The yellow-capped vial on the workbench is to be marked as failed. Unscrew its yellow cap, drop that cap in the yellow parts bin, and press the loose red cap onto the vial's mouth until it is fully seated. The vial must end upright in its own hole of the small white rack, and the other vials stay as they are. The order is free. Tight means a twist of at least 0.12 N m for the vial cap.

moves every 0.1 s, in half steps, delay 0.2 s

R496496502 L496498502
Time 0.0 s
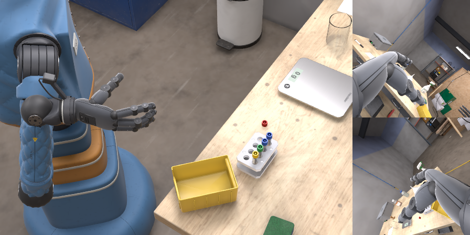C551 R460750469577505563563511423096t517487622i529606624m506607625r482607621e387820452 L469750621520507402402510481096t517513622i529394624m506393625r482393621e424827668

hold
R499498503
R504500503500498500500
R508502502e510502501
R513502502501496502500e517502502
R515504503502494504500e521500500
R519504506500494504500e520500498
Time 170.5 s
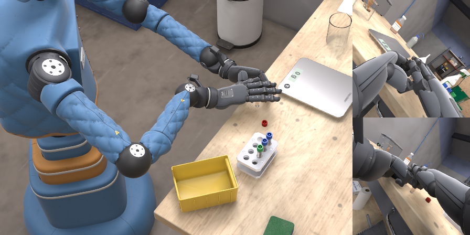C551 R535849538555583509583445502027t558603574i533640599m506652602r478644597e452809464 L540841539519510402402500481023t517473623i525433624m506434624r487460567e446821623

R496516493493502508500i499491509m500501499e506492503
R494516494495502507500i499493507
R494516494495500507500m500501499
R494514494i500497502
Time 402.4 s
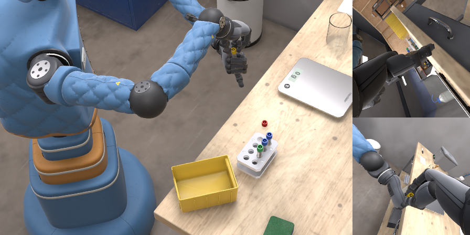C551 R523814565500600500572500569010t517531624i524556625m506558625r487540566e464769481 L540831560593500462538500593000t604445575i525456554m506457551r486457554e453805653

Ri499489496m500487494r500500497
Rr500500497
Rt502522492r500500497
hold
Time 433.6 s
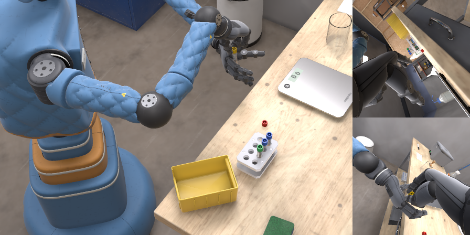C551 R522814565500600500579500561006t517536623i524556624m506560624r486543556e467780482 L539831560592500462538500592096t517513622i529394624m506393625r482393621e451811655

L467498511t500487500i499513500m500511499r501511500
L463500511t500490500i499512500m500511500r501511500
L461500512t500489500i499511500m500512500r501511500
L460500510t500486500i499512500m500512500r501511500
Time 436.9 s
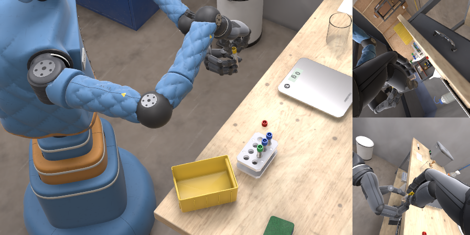C551 R522814565500600500579500561006t516535623i524555624m506559623r486543556e467780482 L524831564592500462538500592022t517473623i525434625m506434624r486434621e444821667

Lt500496500i500505500m500505500r500505500
Lt500496500i500505500m500505500r500505500
Lt500496500i500505500m500505500r500499500
Lt500499500i500502500m500501500r500501500
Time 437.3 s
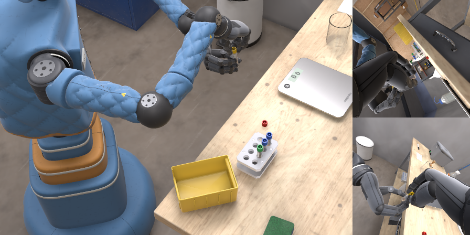C551 R522814565500600500579500562006t516535623i524555624m506559623r486543556e467780482 L524831564592500462538500592012t517468624i525440625m506440625r486439621e444821667

Lt500495498i500502499
Lt501491497i500504498m500502498
Lr500502499
Li500505499m500503499
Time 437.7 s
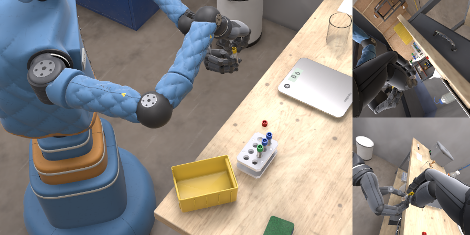C551 R522814565500600500579500562006t516535623i524555624m506559623r486543556e467780482 L524831564592500462538500592011t517468624i525441625m506440625r486439621e444821667

hold
hold
hold
hold
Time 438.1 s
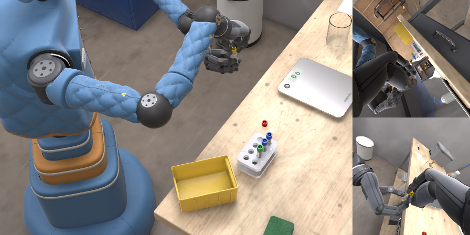C551 R522814565500600500579500562006t516535623i524555624m506559623r486543556e467780482 L524831564592500462538500592010t517467623i524442625m506441625r486439621e444821667

hold
hold
hold
hold
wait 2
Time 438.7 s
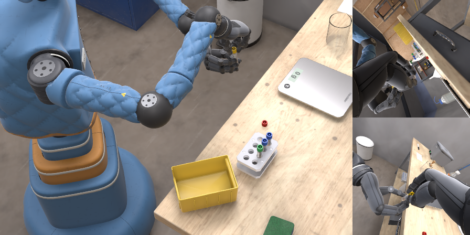C551 R522814565500600500579500562006t516535623i524555624m506559623r486543556e467780482 L524831564592500462538500592010t517467623i524442625m506441625r486439621e444821667

R497500499
R497504499
R496506502
R496506502 L496496502499500498500
R496506500 L496494502
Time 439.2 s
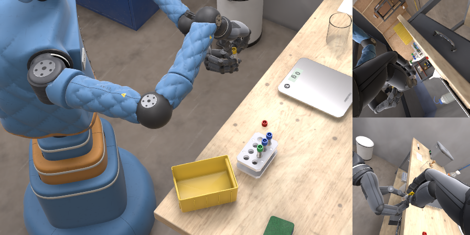C551 R522815565500600500579500561006t516535623i524555624m506559623r486543556e467780481 L524831564592501462538500592010t517467623i524442625m506441625r486439621e444821667

R497508499
R497510499
R497510499
hold
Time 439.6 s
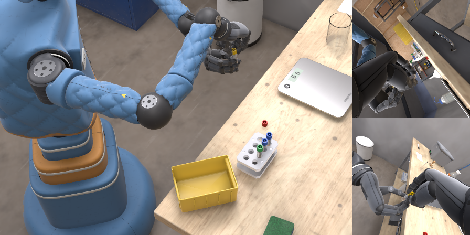C551 R522816565500600500579500561006t516535623i524555624m506559623r486543556e467780481 L524831565592500462538500592009t518467623i524442625m506441625r486439621e444822667

R498502501 L496496500500500500500
hold
hold
Rt505529488i499490496m500481489 Lt499496499i500503499
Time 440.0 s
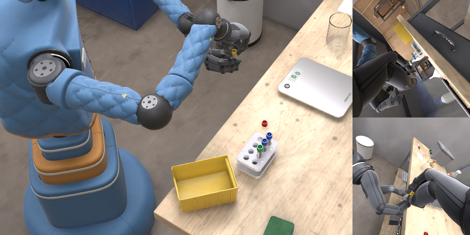C551 R522817565500600500579500561006t516535623i524555624m506559623r486543556e467781481 L524831565592500462538500592007t518465623i524443625m506442624r486439621e444821667

Lt500499500i500501500m500501500r500501500
L496496502t500501500i500499500m500499500r500499500
Lt500501500i500498500m500498500r500498500
Lt500502500i500498500m500497500r500498500
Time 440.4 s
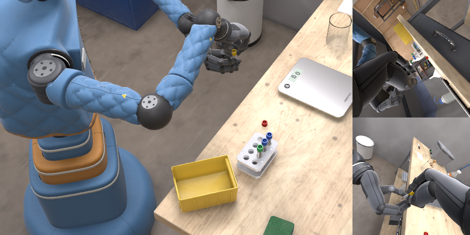C551 R522817565500600500579500561006t517535623i524555624m506559623r486543556e467781481 L524831564592500462538500592008t518466623i524443625m506442625r486439621e444821667

Lt500502500i500497500m500497500r500497500
Lt500506500i501493500m500494500r500494500
Lt500509500i501489499m500491500r499493500
Lt499506500m500493500
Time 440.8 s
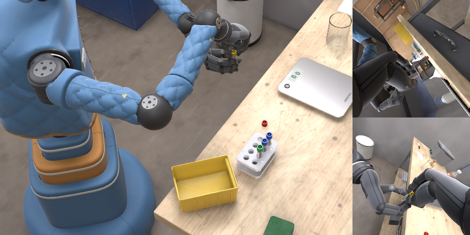C551 R522817565500600500579500561006t517535624i524556624m506559623r486543556e467781481 L524830565592500462538500592014t518469623i525439625m506438625r486436621e444821667

Rt502529487i499489495 Li500496500
hold
hold
hold
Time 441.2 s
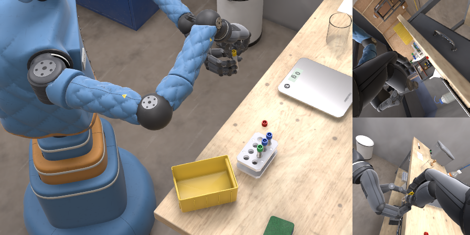C551 R522817565500600500579500561006t517535623i524556624m506559623r486543556e467781481 L524831565592500462538500592029t517476623i526430625m506430625r485430621e444821667

hold
hold
hold
L496496502
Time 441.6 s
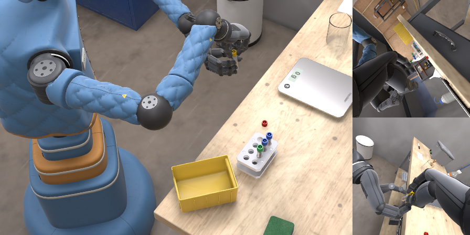C551 R522817565500600500579500561006t517535623i524555624m506559623r486543556e467781481 L524831565592500462538500592029t517476623i526430625m506430625r485430621e444821667

R496494502 L489496506
R496492502 L482496510
R496490502 L479498511
R498490501 L478498510
R497490499 L480498509
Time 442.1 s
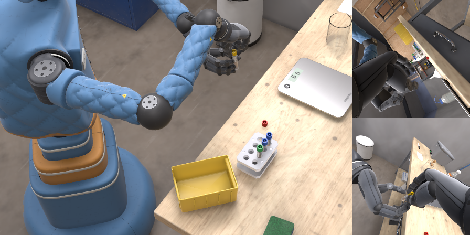C551 R522817565500600500579500561006t517535623i524555624m506559623r486543556e467781481 L522831566592500462538500592029t517476623i526430625m506430625r485430621e443822669

R497490499 L484498509
hold
hold
hold
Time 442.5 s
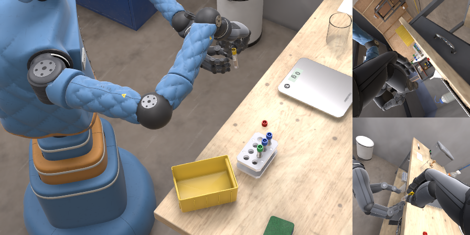C551 R522815565500600500579500562006t517535623i524555624m506559623r486543556e467780481 L519831568592500462538500592029t517476623i526430625m506430625r485430621e440824672

L496496502m500502500
R496498502 Lm500504499
hold
Lm500504498
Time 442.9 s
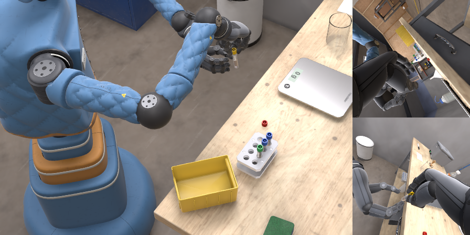C551 R522815565500600500579500561006t517535623i524555624m506559623r486543556e467780481 L518831568592500462538500592029t517476623i526430625m506431625r485430621e440824672

Lm500504498
Lm500504498
Lm500504498
Lm500504498
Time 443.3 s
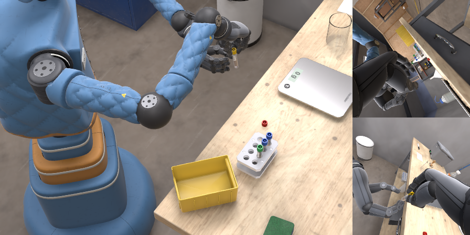C551 R522815565500600500579500561006t517535623i524555624m506559623r486543556e467780481 L518831568592500462538500592026t517476623i526430625m506436622r485430621e440824672

Lm500504498
Lm500504498
Lm500504498
Lm500504498
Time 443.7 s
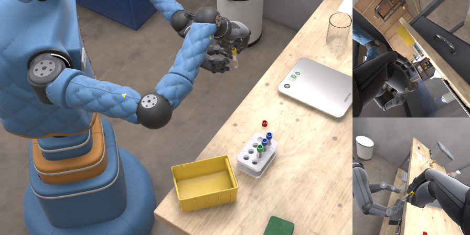C551 R522815565500600500579500562006t517535623i524555624m506559623r486543556e467780481 L518831568592500462538500592024t517476623i526430625m506441620r485430621e440824672

Lm500511493
Lm500511493
Lm500510492
Lm500509492
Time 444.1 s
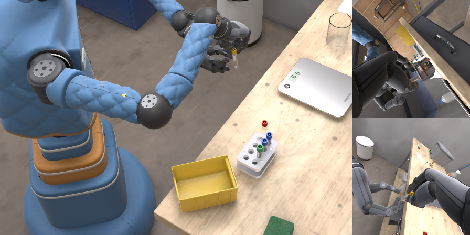C551 R522815565500600500579500562006t517535623i524555624m506559623r486543556e467780481 L518831568592500462538500592019t517476623i526430625m506451614r485430621e440824672

Lm500507492
Lt500501500
hold
hold
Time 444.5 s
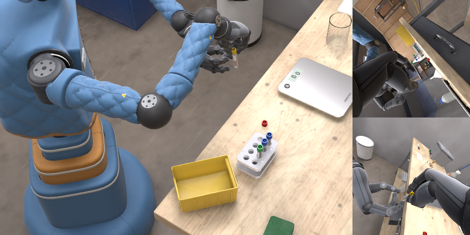C551 R522815565500600500579500562006t517535623i524555624m506559623r486543556e467780481 L518831568592500462538500592014t517476623i526430625m506461605r485430621e440824672

L505498497
L513498495
L518496495
L518496495
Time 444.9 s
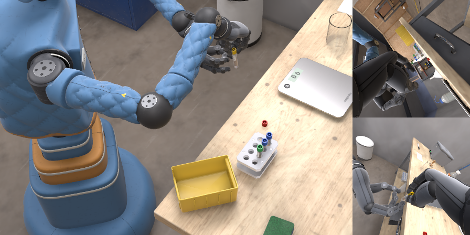C551 R522815565500600500579500561006t517535623i524555624m506559623r486543556e467780481 L520831567592500462538500592014t517477623i526430625m506462603r485430621e441823671

L513496495
L510498497
L505496497
hold
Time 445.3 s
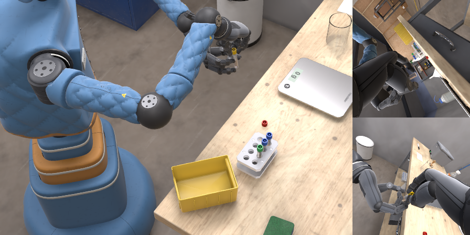C551 R522815565500600500579500561006t517535623i524555624m506559623r486543556e467780481 L523831566592500462538500592014t517477623i526430625m506462603r485430621e443821669

hold
L498498501
hold
hold
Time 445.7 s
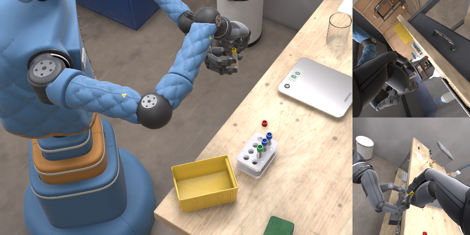C551 R522815565500600500579500561006t517535623i524555624m506559623r486543556e467780481 L524831566592500462538500592014t517477623i526430625m506463603r485430621e444821668

Lt502490500i499507500r501507500
Lt503481497i499513496r501512496
Lt504477494i499513496r501512496
Lt504477493i499513496r501512495
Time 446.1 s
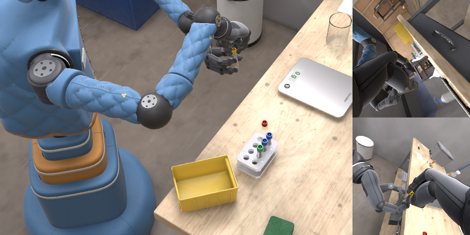C551 R522815565500600500579500562006t517535623i524555624m506559623r486543556e467780481 L524831566592500462538500592001t518468623i525437624m506463602r486435621e444821668

Lt505476490i499512495m500500501r501512495
Lt505474488
Li499513494m500500501
hold
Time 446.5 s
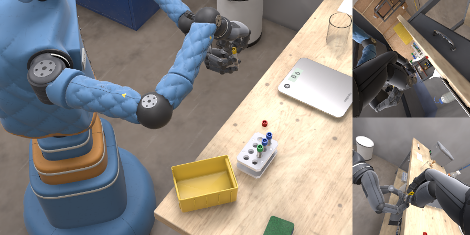C551 R522815565500600500579500562006t517535623i524556624m506559623r486543556e467780481 L524831565592500462538500592000t520462622i525438623m506463603r486437619e444821668

Li499515494
Lt503477488
hold
hold
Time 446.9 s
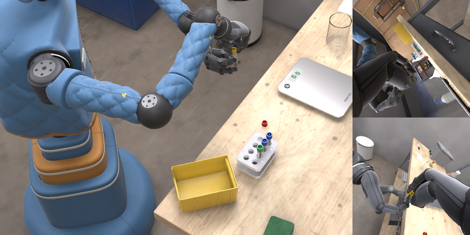C551 R522815565500600500579500562006t517536623i524556624m506559623r486543556e467780482 L524831565592500461539500592000t520461622i525437623m506463603r486437619e444821668

hold
L500498504
L502498504
hold
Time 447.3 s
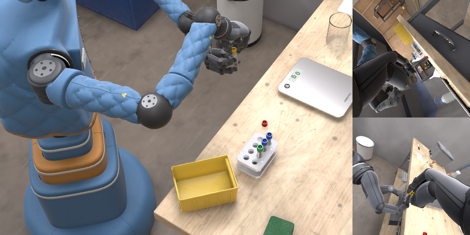C551 R522815565500600500579500562006t517536623i524556624m506560623r486543556e467780482 L524831565592500461539500592000t520461621i525437623m506463603r486437619e444821668

L502498504
hold
L502498504
Lm500500499
